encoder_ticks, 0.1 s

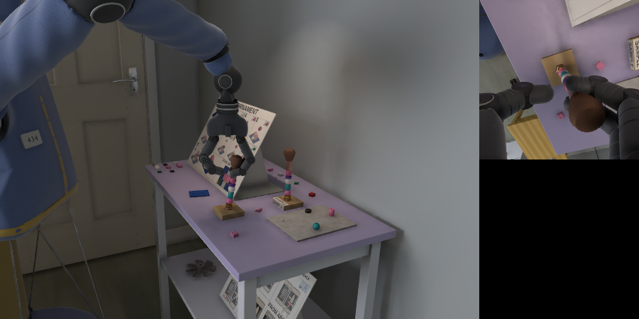R joints 123 21 -113 109 -71 27 167, 693 -13 121, -1 0 -100, 99 16 -1, 13, tips 0 -18 159, 15 17 160, -15 17 160. Torso joints 455. Base. Camera 821 -1088 508, -8 95 -30, 100 9 0
3452,2283,764,3283,1245,2352,3944,13,0,-18,159,15,17,160,-15,17,160,455,0,0,2048

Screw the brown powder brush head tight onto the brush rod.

3451,2286,767,3293,1246,2346,3955,20,0,-18,159,15,24,164,-15,23,163,454,0,0,2048
